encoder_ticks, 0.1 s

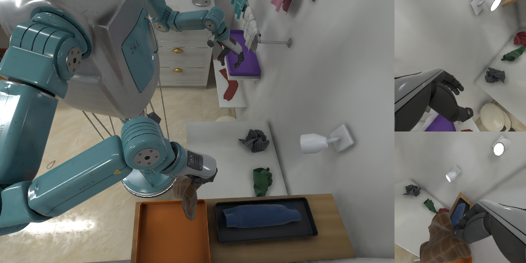R joints -10 71 18 133 63 -76 28, 365 -365 572, 0 -1 -100, 99 13 0, 0, tips 16 38 125, 18 51 126, 4 48 125. L joints 7 26 -14 119 13 -83 27, 427 256 418, 0 0 -100, -100 -6 0, 45, tips 15 -17 124, 21 -77 126, 4 -77 125. Torso joints 580. Base. Camera 357 -536 1079, -2 51 -86, 98 17 8
1934,2851,2256,3561,2759,1188,2372,0,16,38,125,18,51,126,4,48,125,2126,2348,1893,3404,2193,1104,2356,45,15,-17,124,21,-77,126,4,-77,125,580,0,0,2048

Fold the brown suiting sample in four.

2107,2891,2050,3589,2730,1195,2477,0,17,57,118,19,37,120,5,43,122,2127,2348,1894,3405,2194,1102,2356,45,15,-16,124,21,-77,126,4,-77,125,579,0,0,2048
